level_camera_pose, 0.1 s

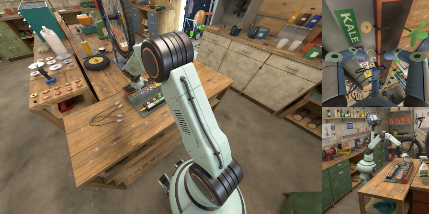R -158 542 618, 0 89 46, -6 -46 89, 45, tips 0 -30 132, 26 15 133, -27 15 132. Base. Camera 1510, 0 78 63, 100 0 0
R460635404500589546494454589045t500500500i500500500m500500500 B500500500

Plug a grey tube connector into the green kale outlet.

Ri501500500m499500500
